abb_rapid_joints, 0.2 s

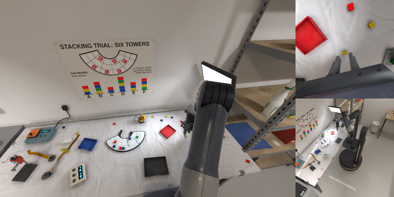R joints 26 50 85 0 45 -43, 488 -212 50, 1 0 -100, 28 -96 0, 28. Torso joints 470. Base. Head -8 38. Camera 27 141 758, 78 -11 -62, -14 -99 0
MoveAbsJ [26.5,50.0,85.0,0.2,44.6,-42.8], vmax, fine, tool0;
g_MoveTo 27.7;
Set_torso [469.9];
Set_base [0.0,0.0,0.0];
Set_head [-7.9,37.9];

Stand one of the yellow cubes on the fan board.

MoveAbsJ [26.5,52.0,85.0,0.2,42.7,-43.3], vmax, fine, tool0;
